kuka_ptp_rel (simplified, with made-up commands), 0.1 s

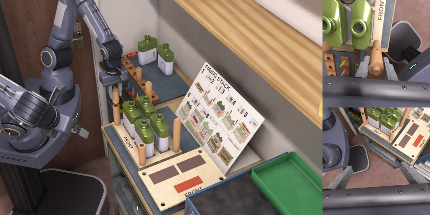R joints -9 -2 -33 81 13 100 -102, 350 -340 439, 10 54 -84, 98 -18 0, 110. L joints -22 18 4 118 -23 55 -10, 352 104 214, 0 0 -100, -77 -63 0, 29. Torso joints 567. Base. Camera 789 -1114 1300, -14 73 -67, 98 20 1

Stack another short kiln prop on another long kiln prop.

L: PTP_REL {A1 0.14, A2 0.53, A3 -0.18, A4 0.42, A5 -0.32, A6 -0.96, A7 0.19}
L: GRIP(24.7)
